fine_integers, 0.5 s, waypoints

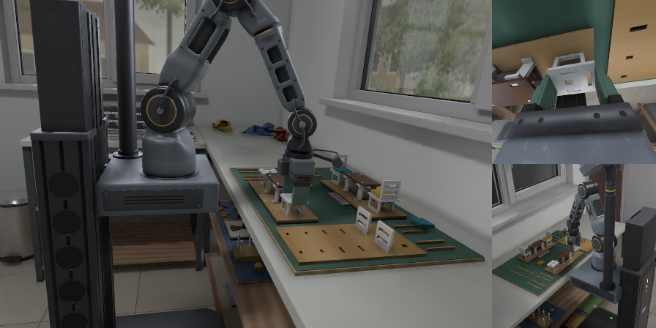R 372 -120 74, -1 0 -100, 0 -100 0, 64. Base. Camera 49 -905 372, 23 94 -26, 97 -22 6
37174,-11982,7369,31399,-45,-83,6419,0,0,0

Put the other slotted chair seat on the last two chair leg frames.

37174,-11982,7369,31410,-36,-96,7937,81,0,1
